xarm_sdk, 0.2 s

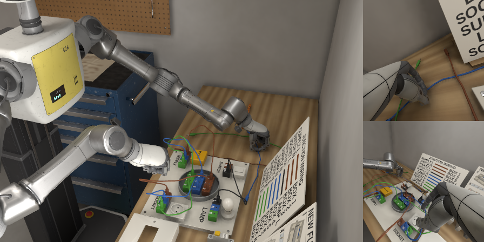R 523 -133 220, -14 33 -93, 92 39 0, 14, tips 15 30 134, 16 72 136, 7 47 80, -11 44 71. L 766 344 -7, 0 0 -100, -93 -37 0, 0, tips 19 -47 123, 20 -58 125, 7 -48 68, -11 -46 60. Base. Camera 912 -895 966, -30 77 -56, 94 35 -3
right.set_servo_cartesian([522.5, -133.3, 220.2, 179.8, -20.9, 112.8])
right.set_gripper_position(113)
right.move_thumb(15.1, 29.5, 134.3)
right.move_index(16.4, 71.8, 135.7)
right.move_middle(6.9, 47.2, 80.1)
right.move_ring(-10.8, 43.6, 71.0)
left.set_servo_cartesian([765.9, 344.2, -6.6, 179.9, -0.1, -68.0])
left.set_gripper_position(0)
left.move_thumb(18.9, -46.7, 123.4)
left.move_index(20.1, -58.2, 124.6)
left.move_middle(7.1, -48.5, 67.6)
left.move_ring(-10.7, -46.3, 60.1)
base.move(0.0, 0.0, 0.0)

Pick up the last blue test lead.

right.set_servo_cartesian([522.4, -133.3, 220.3, 179.8, -20.9, 112.8])
right.set_gripper_position(111)
right.move_thumb(15.0, 29.2, 134.3)
right.move_index(16.3, 70.8, 135.7)
right.move_middle(6.8, 47.4, 80.2)
right.move_ring(-10.8, 43.5, 70.9)
left.set_servo_cartesian([766.2, 344.2, 11.1, 179.9, 0.0, -68.0])
left.set_gripper_position(1)
left.move_thumb(20.9, -63.7, 114.4)
left.move_index(22.5, -42.2, 114.5)
left.move_middle(7.1, -48.5, 67.5)
left.move_ring(-10.6, -45.9, 60.2)
